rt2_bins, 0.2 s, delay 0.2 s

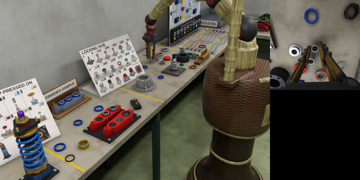R 779 -52 53, 0 1 -100, 97 25 0, 26. Base. Camera -621 1229 799, 69 -54 -48, -64 -77 -5

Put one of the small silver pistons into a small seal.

0 127 128 140 128 128 128 219 128 128 128
